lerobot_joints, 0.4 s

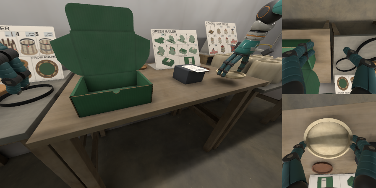R joints 68 82 -57 55 98 -72 -105, 534 -604 839, 14 1 -99, -6 100 0, 116, tips 0 -69 146, 12 63 147, -12 64 147. L joints 89 76 -62 132 86 -87 -13, 402 202 922, 14 0 -99, 0 100 0, 75, tips 0 47 146, 12 -46 147, -12 -46 147. Torso joints 434. Base. Head -15 31. Camera 190 -24 993, 83 -22 -52, -26 -97 0
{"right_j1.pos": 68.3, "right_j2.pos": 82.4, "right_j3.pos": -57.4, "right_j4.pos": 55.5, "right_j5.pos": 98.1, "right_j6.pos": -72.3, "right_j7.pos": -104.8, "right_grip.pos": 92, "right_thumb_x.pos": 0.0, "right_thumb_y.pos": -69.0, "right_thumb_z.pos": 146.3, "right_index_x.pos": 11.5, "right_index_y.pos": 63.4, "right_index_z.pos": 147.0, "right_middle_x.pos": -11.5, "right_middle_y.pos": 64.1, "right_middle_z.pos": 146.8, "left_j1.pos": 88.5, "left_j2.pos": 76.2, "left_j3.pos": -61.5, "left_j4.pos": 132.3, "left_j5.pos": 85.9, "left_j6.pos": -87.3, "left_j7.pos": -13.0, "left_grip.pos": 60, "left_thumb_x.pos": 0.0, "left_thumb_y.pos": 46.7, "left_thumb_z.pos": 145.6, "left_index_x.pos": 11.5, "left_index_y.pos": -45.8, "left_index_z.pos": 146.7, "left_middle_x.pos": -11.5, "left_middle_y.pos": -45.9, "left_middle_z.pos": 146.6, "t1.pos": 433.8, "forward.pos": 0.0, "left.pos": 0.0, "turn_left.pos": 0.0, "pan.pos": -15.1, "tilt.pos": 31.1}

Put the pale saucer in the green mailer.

{"right_j1.pos": 69.1, "right_j2.pos": 92.6, "right_j3.pos": -54.4, "right_j4.pos": 81.0, "right_j5.pos": 96.9, "right_j6.pos": -75.5, "right_j7.pos": -86.2, "right_grip.pos": 80, "right_thumb_x.pos": 0.0, "right_thumb_y.pos": -54.4, "right_thumb_z.pos": 149.3, "right_index_x.pos": 11.5, "right_index_y.pos": 51.1, "right_index_z.pos": 148.9, "right_middle_x.pos": -11.5, "right_middle_y.pos": 51.8, "right_middle_z.pos": 148.7, "left_j1.pos": 88.5, "left_j2.pos": 76.2, "left_j3.pos": -61.6, "left_j4.pos": 132.3, "left_j5.pos": 85.9, "left_j6.pos": -87.2, "left_j7.pos": -13.0, "left_grip.pos": 60, "left_thumb_x.pos": 0.0, "left_thumb_y.pos": 46.9, "left_thumb_z.pos": 145.6, "left_index_x.pos": 11.5, "left_index_y.pos": -46.0, "left_index_z.pos": 147.0, "left_middle_x.pos": -11.5, "left_middle_y.pos": -45.8, "left_middle_z.pos": 146.7, "t1.pos": 433.8, "forward.pos": 0.0, "left.pos": 0.0, "turn_left.pos": 0.0, "pan.pos": -14.9, "tilt.pos": 31.0}
